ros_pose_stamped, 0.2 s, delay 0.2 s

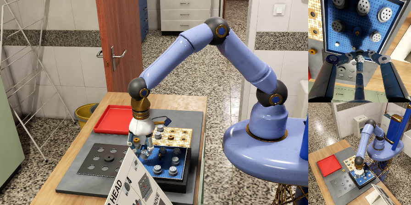R 517 219 124, 0 0 -100, 28 96 0, 19, tips 0 -17 146, 15 8 146, -15 9 146. Base. Camera 287 1148 841, 17 -86 -48, -98 -17 -5
pose: {position: {x: 0.5171, y: 0.2186, z: 0.1238}, orientation: {x: 0.141, y: 0.990, z: -0.001, w: 0.000}}
gripper: {position: 0.0186}
thumb: {thumb_x: 0.0000, thumb_y: -0.0173, thumb_z: 0.1458}
index: {index_x: 0.0149, index_y: 0.0081, index_z: 0.1462}
middle: {middle_x: -0.0154, middle_y: 0.0087, middle_z: 0.1460}
base: {forward: 0.0000, left: 0.0000, turn_left: 0.000}

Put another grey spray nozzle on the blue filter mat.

pose: {position: {x: 0.5193, y: 0.2519, z: 0.1149}, orientation: {x: 0.141, y: 0.990, z: 0.002, w: 0.002}}
gripper: {position: 0.0040}
thumb: {thumb_x: 0.0000, thumb_y: -0.0105, thumb_z: 0.1426}
index: {index_x: 0.0044, index_y: 0.0028, index_z: 0.1406}
middle: {middle_x: -0.0055, middle_y: 0.0034, middle_z: 0.1410}
base: {forward: -0.0001, left: 0.0000, turn_left: 0.000}
